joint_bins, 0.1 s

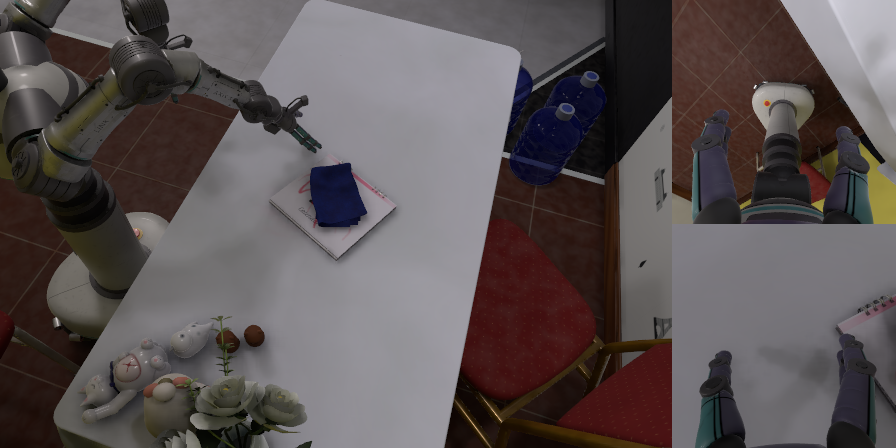R joints 131 -5 -1 85 8 -4 92, 510 -166 37, 67 0 -74, -7 -100 -5, 83, tips 0 -50 96, 8 49 97, -8 50 97. L joints 123 18 80 105 121 83 -7, 271 16 105, 0 0 -100, 0 -100 0, 83, tips 0 50 96, 8 -49 97, -8 -49 97. Torso joints 133. Camera 177 -871 868, 28 47 -84, 89 -45 5

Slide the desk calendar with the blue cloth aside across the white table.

128 128 128 128 128 128 128 255 128 128 128 128 128 128 128 128 128 128 128 128 128 128 128 128 255 128 128 128 128 128 128 128 128 128 128
